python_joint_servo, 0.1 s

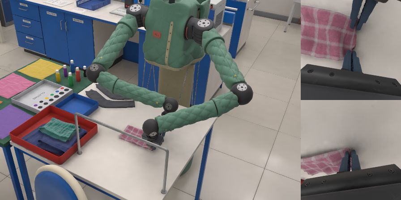R joints 68 2 -97 96 46 -91 97, 636 260 16, 36 -6 -93, 1 100 -6, 6. L joints 71 47 -92 94 93 -87 46, 720 264 16, -36 -6 -93, 0 100 -7, 3. Torso joints 731. Base. Camera 1940 863 1242, -74 -38 -56, -48 87 4
right.servo_j([1.191, 0.039, -1.698, 1.676, 0.807, -1.585, 1.696])
right.gripper.move(0.006)
left.servo_j([1.243, 0.824, -1.604, 1.647, 1.630, -1.513, 0.803])
left.gripper.move(0.003)
torso.move(0.731)
base.move(0.000, 0.000, 0.000)

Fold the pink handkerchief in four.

right.servo_j([1.193, 0.041, -1.695, 1.681, 0.811, -1.589, 1.695])
right.gripper.move(0.007)
left.servo_j([1.244, 0.825, -1.602, 1.652, 1.631, -1.516, 0.807])
left.gripper.move(0.006)
